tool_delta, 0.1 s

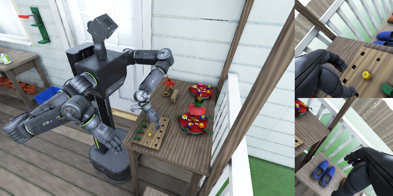R -150 526 367, 0 100 0, 95 0 -33, 81, tips 13 -10 103, 18 89 104, 3 90 105, -11 90 102, -24 88 86. L 32 704 612, 5 100 -3, -76 6 65, 42, tips 12 -12 104, 19 -66 106, 5 -67 105, -8 -34 55, -18 -33 50. Base. Camera 774, 0 62 78, 100 0 0

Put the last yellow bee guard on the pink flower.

R500500500t500500500i500500500r500500500 L533501510501501501501t500500500i500500500m500500500r500500500l500500499 B500500500
